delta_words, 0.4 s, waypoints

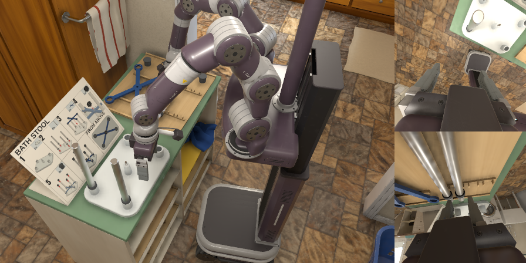R -136 1153 1142, -25 83 -50, 91 3 -41, 36. L -139 888 596, -5 100 -4, 16 5 99, 94. Base. Camera 2051, 1 78 63, 100 -1 0

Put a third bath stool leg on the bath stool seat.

R right 1 down 15 away 5 cw 2 tipright 1 L right 0 B500500500
